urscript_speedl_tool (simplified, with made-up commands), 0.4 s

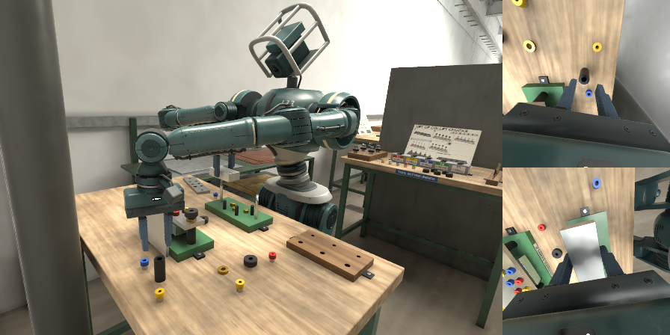R -83 254 918, 0 100 0, 73 0 69, 50. L -186 307 522, 1 100 0, -88 1 -48, 36. Base. Camera 402, 1 25 97, 100 -5 0

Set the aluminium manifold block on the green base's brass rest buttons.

right: speedl(in_tool([-0.136, 0.031, 0.114, 0.00, 0.00, 0.00]), a=5)
right: rq_move(163)
left: speedl(in_tool([0.000, 0.000, 0.000, 0.00, 0.00, 0.00]), a=5)
left: rq_move(172)
set_base([0.000, 0.000, 0.000])
